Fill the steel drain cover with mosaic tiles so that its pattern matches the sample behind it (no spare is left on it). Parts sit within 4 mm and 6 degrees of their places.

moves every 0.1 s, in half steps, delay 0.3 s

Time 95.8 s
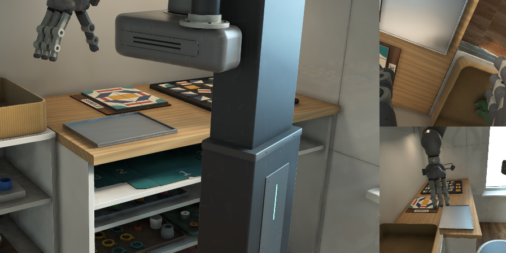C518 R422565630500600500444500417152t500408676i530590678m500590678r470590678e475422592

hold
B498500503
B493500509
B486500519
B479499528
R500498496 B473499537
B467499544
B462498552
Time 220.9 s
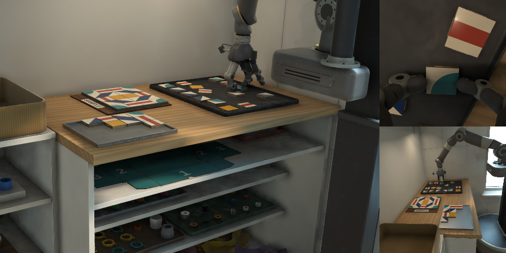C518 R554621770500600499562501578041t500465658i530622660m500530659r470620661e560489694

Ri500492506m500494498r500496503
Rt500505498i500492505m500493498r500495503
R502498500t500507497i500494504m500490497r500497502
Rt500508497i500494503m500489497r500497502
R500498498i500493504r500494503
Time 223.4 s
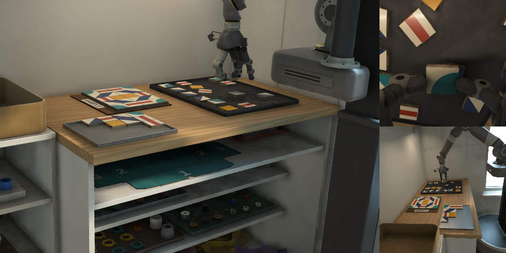C518 R540605740502600499567500574041t500465658i530595676m500530660r470597676e552468670

R455500404496504498500
R455500406498504498500
R457502406498504498500
R455502406498504498500
R455500406498504498500
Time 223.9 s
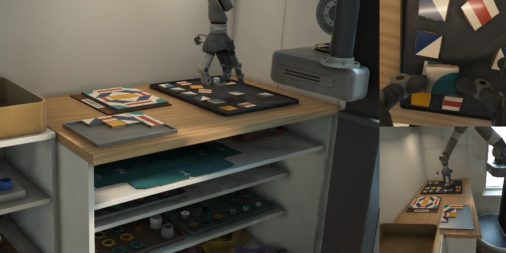C518 R527605713504600497570499572041t500465658i530595676m500530660r470597676e546462653

R457500406498504498500
R457502406498504498500
R455502406498504498500
R455502406496504498500
R457504406496504498500
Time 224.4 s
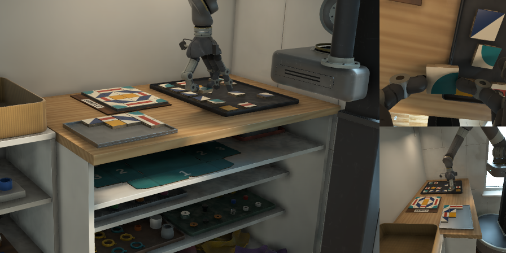C518 R515605687506600497573498569041t500465658i530595676m500530660r470597676e542459637

R457508406498504498500
R455510406498504498500
R455514406498504498500
R457516406498504500500
R458518410498504500500
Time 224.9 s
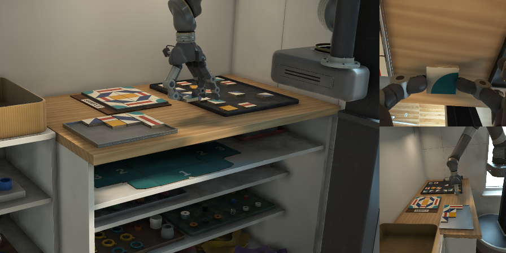C518 R502607661508600495576497565041t500465658i530595676m500530660r470597676e539460621

R461520417498504498500
R466520428
R472520444498502500500
R482516462
R489514477
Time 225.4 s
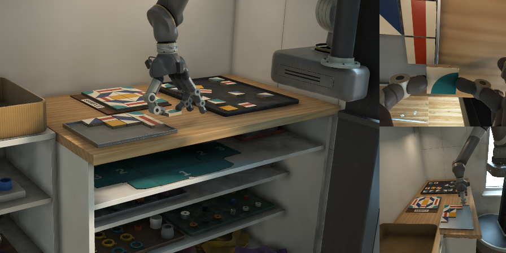C518 R491613637510599493578496563041t500465658i530595676m500530660r470597676e534465608

R495510487500502502500
R499506494
R500502498
R500502500
hold
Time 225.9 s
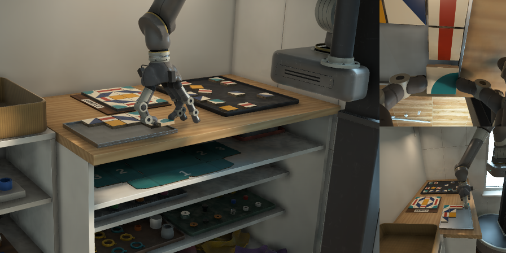C518 R488616631509599493579497561041t500465658i530595676m500530660r470597676e532468605

hold
hold
R500500502500498498500
R500500504500496498500
R498504504
R498508502
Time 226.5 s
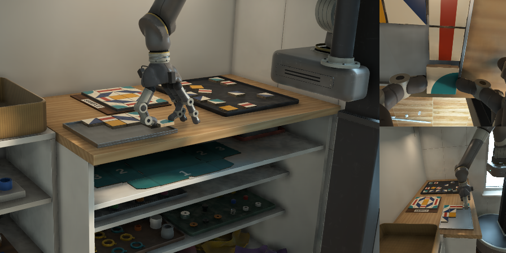C518 R488616631510599493578497562041t500465658i530595676m500530660r470597676e532469605

R500510500
R500508500
R500504502
R500502504502500500500
R500502502506500503500
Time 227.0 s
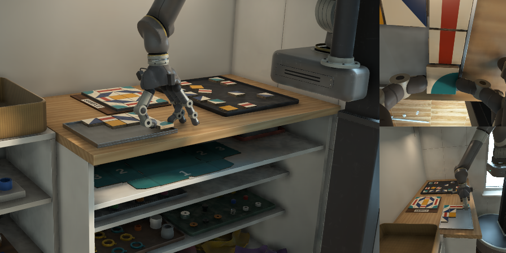C518 R488619631510599493578497563041t500465658i530595676m500530660r470597676e530470606

R500504500509500507500
R500504498511500509500
R502504500511500509500
R502502502
R504500504502500502500
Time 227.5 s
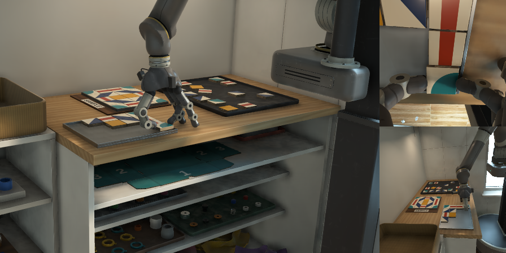C518 R488620631506600499578496562041t500465658i530595676m500530660r470597676e532470602

hold
hold
hold
R500500502t500504499m500494498
Rt500499500m500499500
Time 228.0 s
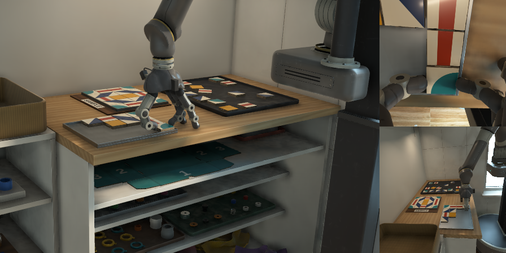C518 R488620632503600502578496562041t500465658i530595676m500530660r470597676e533469601

Rt500498500m500502500
R500500500t500497500m500503500
Rt500496501m500505500
Rt500497500
R500498500
R500496500
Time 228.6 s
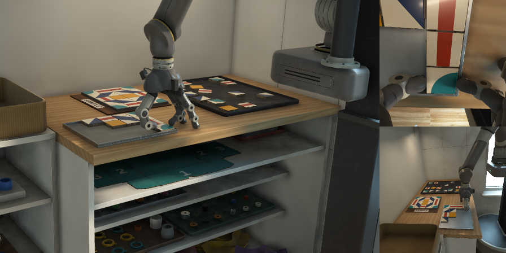C518 R488620632503600502578496562046t500463658i530595676m500532660r470597676e532469601

R500492500i500502499m500501500r500502499
R502486500t500501500i500515492r500514492
R504480504i500517491r500517490
R507476513t500502500i500516490r500516490
R515474528i500514490r500512491
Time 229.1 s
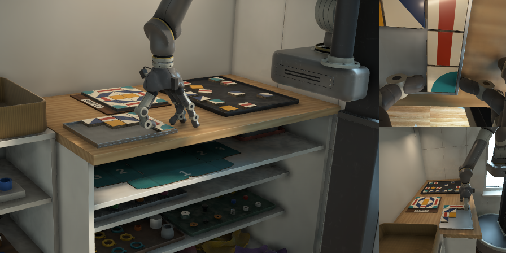C518 R488618632503600502578496562050t500461658i530599674m500535660r470601674e534468601

R525474545i500512490r500509493
R536476567i500509492r500507494
R546476588i500505495r500505495
R553478599500500502500
R555482601i500502499r500502498
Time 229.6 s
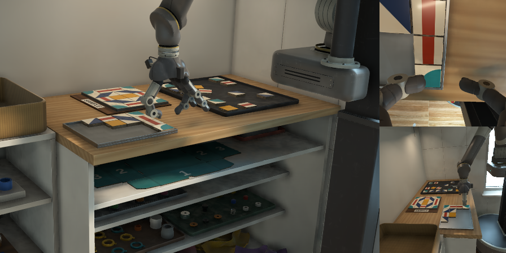C518 R494611642503600502578496562049t500463658i530621659m500535660r470621660e538462606

R555488599
R553492599498500500500
R553494599
R555496599500500500500
R555498599
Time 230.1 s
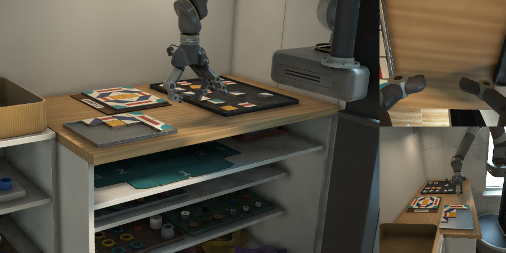C518 R508607669502600501578498563049t500463658i530625656m500535660r470625657e543457625

R553498599500500500500
R555500599
R555500601
R553504601500500502500
R553508599
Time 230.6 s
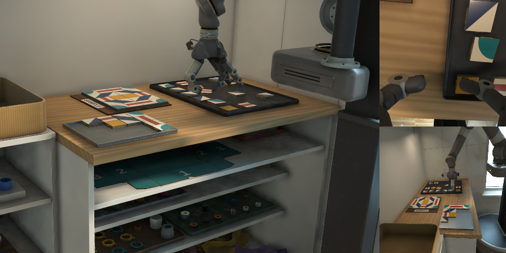C518 R522606694501600500578499563049t500463658i530625657m500535660r470625657e546457640

R555512599
R553512599
R551514595
R548518588500500502500
R539518575
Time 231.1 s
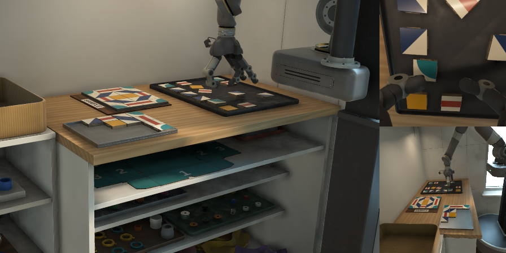C518 R539609725501600499578500563049t500463658i530625657m500535660r470625657e551464663

R531516558
R521514541
R513514526
R508510515
R505506507
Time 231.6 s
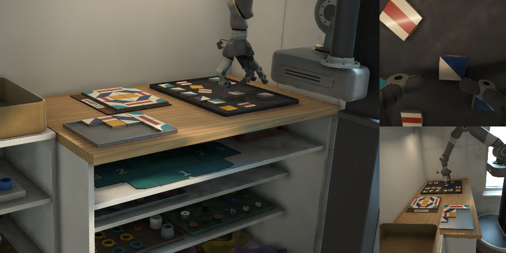C518 R549613742500600498578501563049t500463658i530625657m500535660r470625657e554471676

R502504502
hold
hold
hold
R500508498
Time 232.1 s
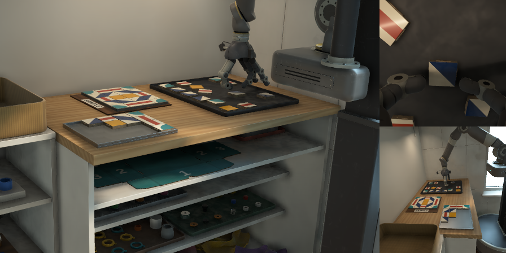C518 R550615745500600499578501563049t500463658i530625657m500535660r470625657e555474679

R500516498
R500520498
R500520500
R500516500
R500510500
R500504500502500502500
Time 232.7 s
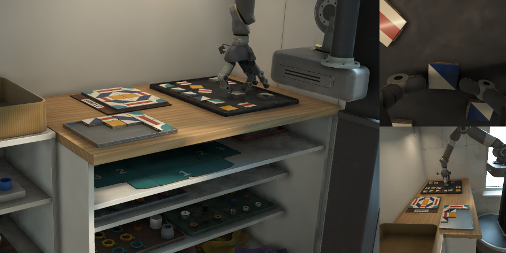C518 R550618745500600499578501563049t500463658i530625657m500535660r470625657e555475680

hold
R502500500500500500500
hold
Rt500504500m500496500
Rt500505500m500495500
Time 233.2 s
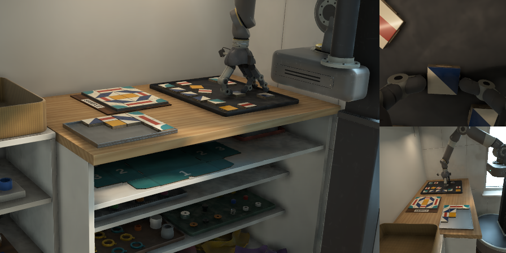C518 R550621745499600500578501563049t500463658i530625657m500535660r470625657e555477681

Rt500504500
Rt500500499m500497499
Rt500502499i500499501m500493498r500498502
Rt500505498i500495504m500489496r500493506
Rt500503499i500493506m500493498r500493506
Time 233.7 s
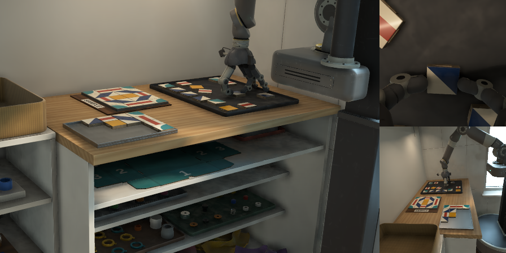C518 R550621745499600499578501563043t500466658i530625657m500532661r470625657e555477681

Ri500493505r500492506
Rt500504499i500492506m500493498r500492506
Rt500505498i500492506m500491497r500492506
Rt500506498i500492505r500492505
R498500498i500492505r500492505
Ri500493505m500491497r500492505
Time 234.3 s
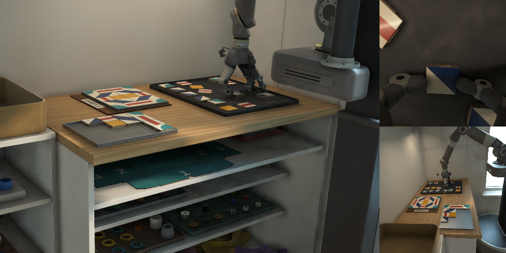C518 R550621745499600500578501563041t500465658i530616664m500530660r470615664e555477681

R498500498t500507498i500492505m500490497r500492505
hold
R498500498t500508497i500493504m500489496r500492505
R496500498i500492505m500488496r500492505
R496498498i500492505r500492505
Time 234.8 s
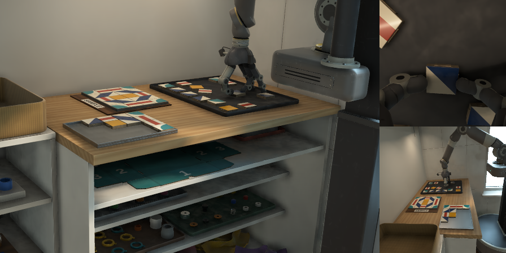C518 R551620745500600500578500563041t500465658i530610668m500530660r470610668e554476681

R496494498
R498488498
R500484498
R500480500i500498501r500497501
R498476498
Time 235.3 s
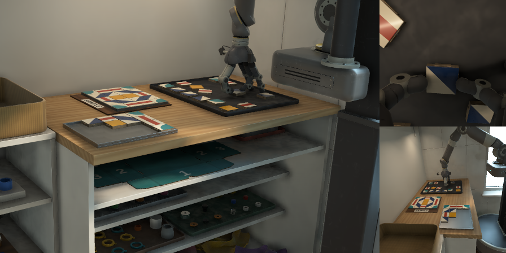C518 R550619745500600500578500563041t500466659i530602673m500530660r470602673e554475680

R493474493500496500500i500498501r500498501
R488472484500494500500r500496501
R473474471500490500500
R459476455500484500500
R443478437500476498500
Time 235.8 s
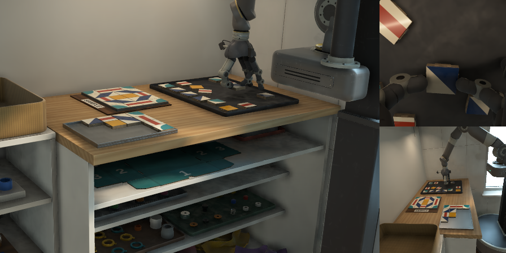C518 R549613744499600500576501564041t500466659i530599675m500530660r470598675e555470676

R434480426500472498500
R429484421500470498500
R427488419500470498500
R427494419502470498500
R427496421502470498500
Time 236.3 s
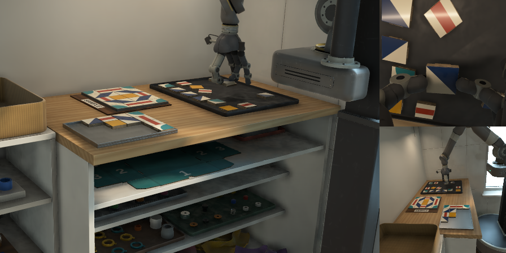C518 R537607730500600500564500577041t500466659i530598675m500530660r470594676e553464666

R429498421500470500500
R429500419500470500500
R429502419500470500500
R427502419502470500500
R427502421502470500500
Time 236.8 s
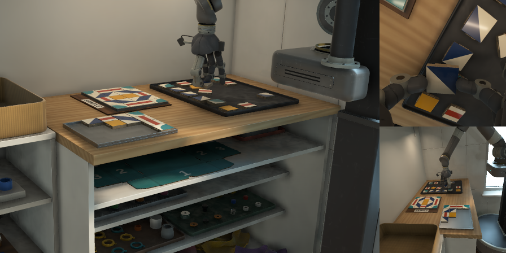C518 R515605706501600502537498593041t500466659i530598675m500530660r470594676e546460649

R429502421502470500500
R429502419500470500500
R429500419500470500500
R429500421502470500500
R429502421502470500500
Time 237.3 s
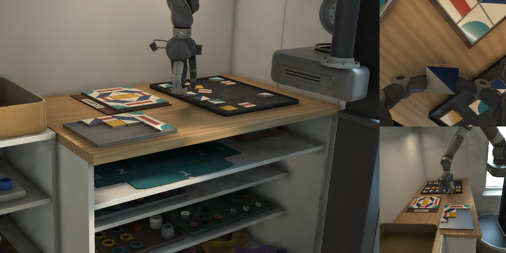C518 R494606684500600504508496600041t500466659i530598675m500530660r470594676e540461637

R429504419502470500500
R429506421502470502500
R429510419502470502500
R429512419502472502500
R429516421502472502500
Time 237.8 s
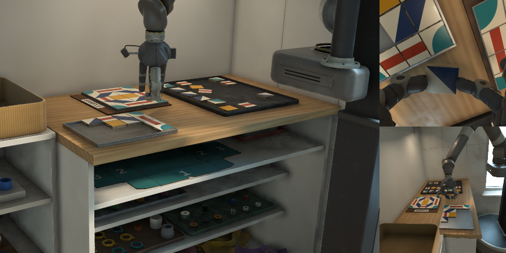C518 R474606662499600506479494598041t500466659i530598675m500530660r470594676e534465626

R431518421502470502500
R436518428500472502500
R441520435500474502500
R452520448502480502500
R464518460502486502500
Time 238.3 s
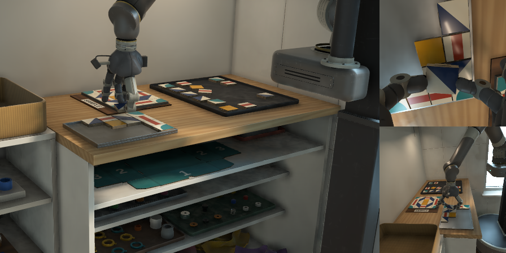C518 R454611640496600507452492588041t500466659i530598675m500530660r470594676e526475617

R477514471500490502500
R486512484500494502500
R493508493
R498504498500498500500
R500502500
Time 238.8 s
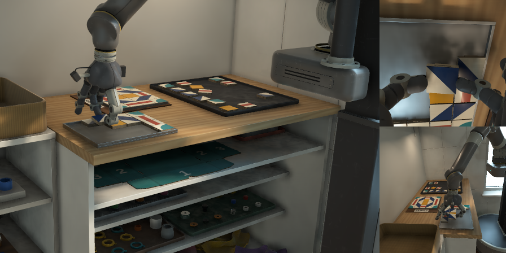C518 R444616628495600507440491579041t500466659i530598675m500530660r470594676e521482613

hold
hold
hold
R500502502498502500500
R498506502496502498500
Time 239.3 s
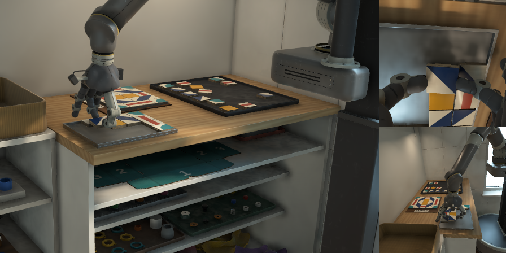C518 R443617627495600507439491578041t500466659i530598675m500530660r470594676e521483613

R500508502
R500508502
R500508500
R500506500
R502502502
R502500504
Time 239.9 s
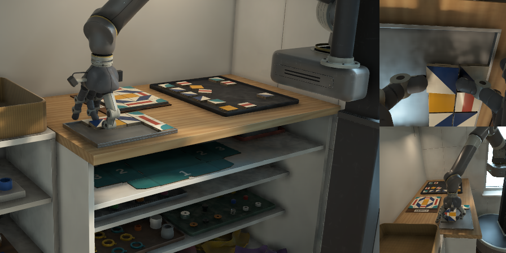C518 R443619628496600506439493579041t500466659i530598675m500530660r470594676e519485614

hold
R500500502
hold
hold
Rt500504498m500494498
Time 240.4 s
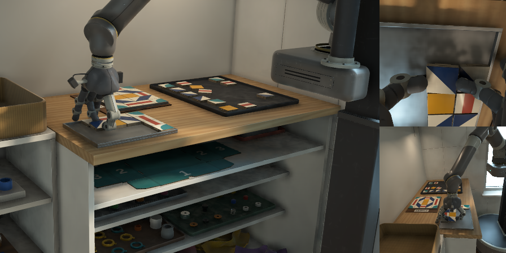C518 R443620628496600506439493579041t500466659i530598675m500530660r470594676e519485614

Rt500499500m500499500
Rt500498500m500501500
Rt500497500m500503500
Rt500497500i500506497m500506500r500507497
Ri500510494m500505500r500511495
Rr500510495
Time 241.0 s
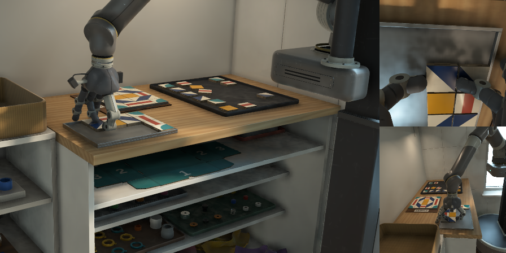C518 R443620628496600506439493579043t500464658i530598675m500530660r470594676e519485614

Ri500505497
R502498500
R502496500
R500490500i500506496r500507496
R500486500t500501500i500511492r500512492
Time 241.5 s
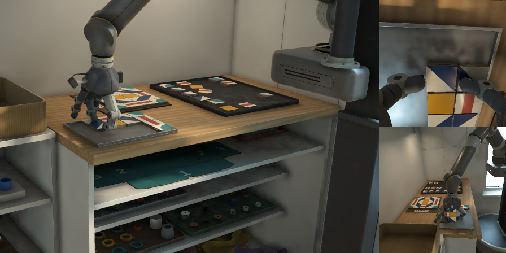C518 R443620628496600506439493579050t500462659i530608670m500535660r470605671e519485614

R504482504500498500500i500512491r500515490
R511476511500494500500i500510492m500499500r500512491
R523472523498488500500r500507494
R540472537498480500500i500504497r500503497
R558474555498472498500i500502498r500505496
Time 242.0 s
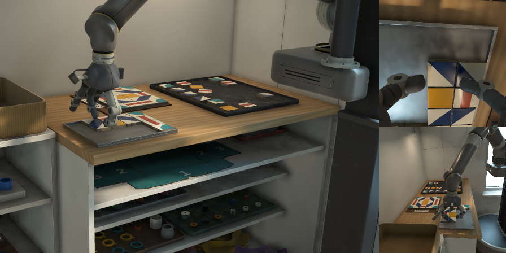C518 R444615629496600506438493578050t500462659i530621661m500535660r470621660e521482615

R572476571498464498500r500503497
R581480580498458498500i500502498r500503497
R585484583498458496500
R585488581498458496500i500504496
R585492581498458496500
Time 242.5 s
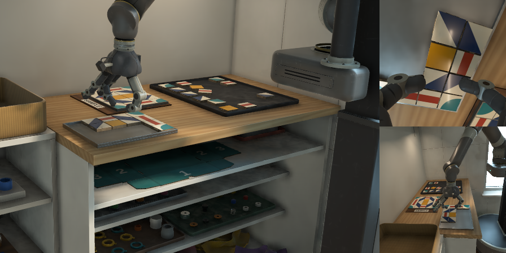C518 R458609643495600503420494560049t500463659i530622660m500535660r470623658e529471625

R585494583498458496500
R585496583500458496500i500504496
R583498580500458498500
R583500580498458498500
R585506583498458496500
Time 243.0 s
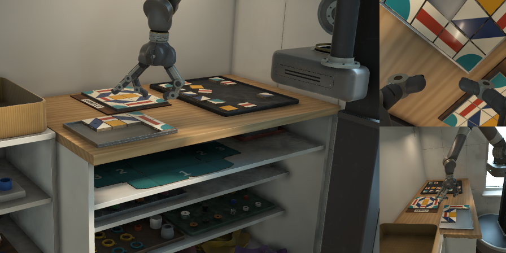C518 R485606668497600501402497518049t500463659i530622660m500535660r470624657e545460647

R583508582500458496500
R583512580502458496500
R585514581500456496500e541502549
R583518578500458496500
R574518573502464498500
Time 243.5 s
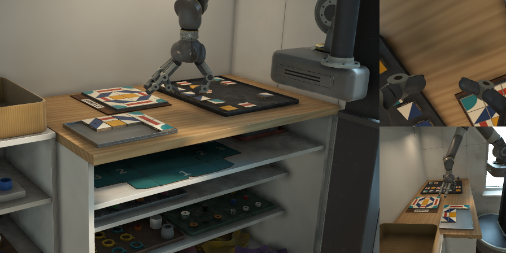C518 R508608690499600500403499477049t500463659i530622660m500535660r470624657e559458663

R561518560502468498500
R549518546500474498500
R536516534500484498500
R521512523502490500500
R511510511502494500500
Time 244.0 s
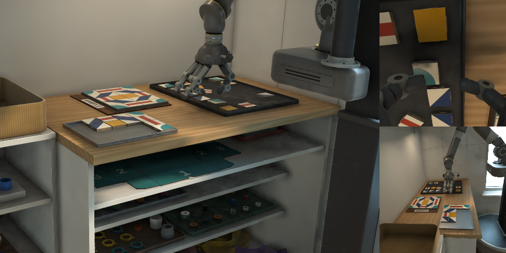C518 R527613708501600500416501445049t500463659i530622660m500535660r470624657e569461676

R505508505
hold
hold
hold
R500508500
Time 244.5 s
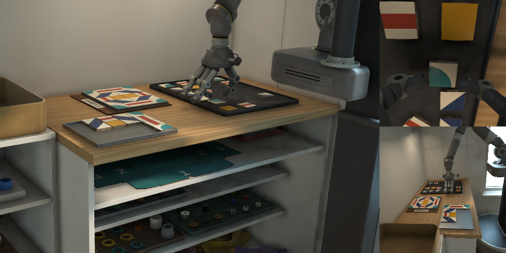C518 R530615711501600501419501441048t500463659i530622660m500534660r470624657e571462678

R498518502
R498520502
R498520502500498500500
R500516500
R500510500500500500500
hold
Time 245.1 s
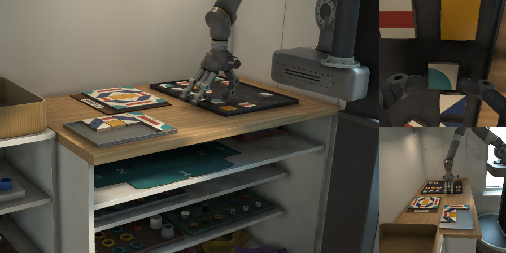C518 R530619712501600501419501441048t500463659i530622660m500534660r470624657e569465680

hold
hold
Rt500505499i500503497m500495499
hold
Rm500495500
Rt500499500i500503497m500499499
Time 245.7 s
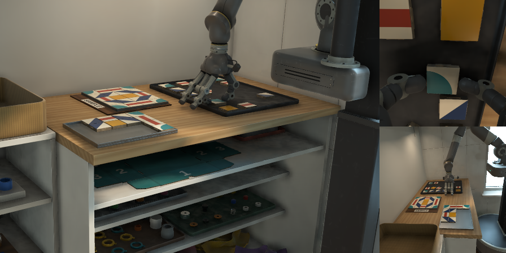C518 R530621712501600501419501441047t500463658i530622660m500534660r470624657e568466681

Rt500501500i500501499m500495498r500497503
Ri500499500r500493506
Rt500503499i500499501m500493499
Rt500504499i500499500m500494499
Ri500501499r500496503
Ri500499500r500495504
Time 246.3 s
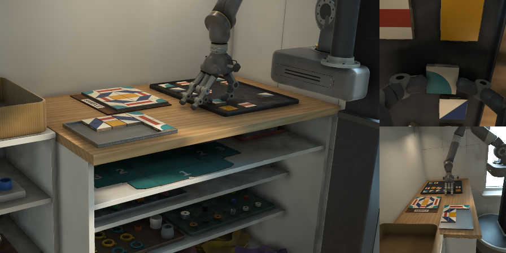C518 R530621712501600501419501441041t500465658i530617664m500530659r470619662e568466681

Rt500505498i500494505m500493498r500494504
Ri500492506m500492498r500494504
R500500500t500506497m500491497r500495503
R500498500t500507498i500497502m500490497r500493504
Rt500507497i500497502m500489496r500493504
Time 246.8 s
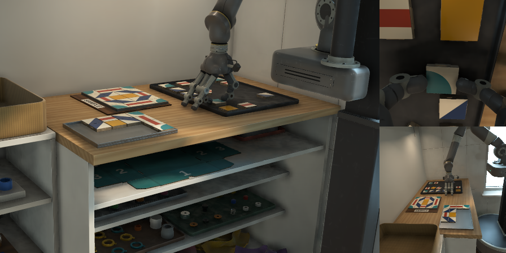C518 R530621712501600501419501441041t500465658i530613667m500530660r470611667e568466681

R500498500t500508497i500496503m500488496r500492505
R500496500i500495503r500492505
R502492500i500497501r500492504
R502488500
R500484500i500497501
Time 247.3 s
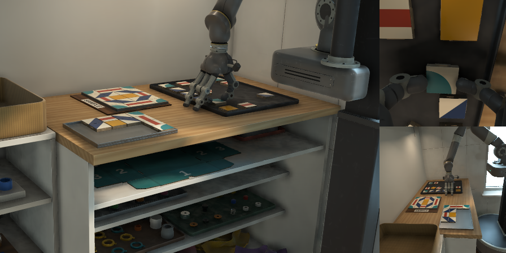C518 R530620711501600501419501441041t500465658i530607671m500530660r470603672e569465680

R498480500i500493503r500497501
R500478500i500492504
R496476498500498500500i500493503
R489472493500496500500
R476472481500490500500
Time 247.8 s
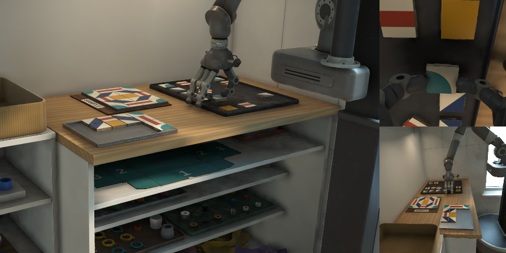C518 R530615711501600501419501441041t500465658i530599674m500530660r470595676e570462678

R461474469500482502500
R445476457500476502500
R430480443500470502500
R419484434500466504500
R417486434500462504500
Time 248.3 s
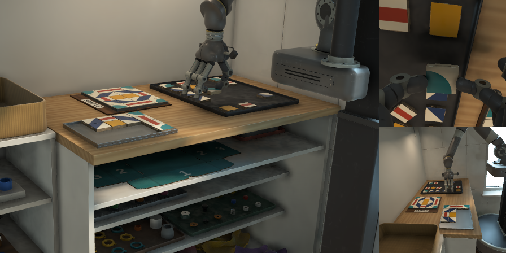C518 R523609706500600501426500433041t500465658i530595676m500530660r470595676e571459675

R417490434500462504500
R417494434498464504500
R417498434498464504500
R419500434498464504500
R419500434498464504500
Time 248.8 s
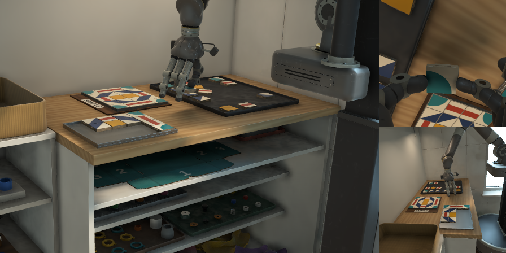C518 R499605687497600500456498410041t500465658i530595676m500530660r470595676e561460669

R417500436497464506500
R417502434497464506500
R419502434498464504500
R419502436498464504500
R417504436498464504500
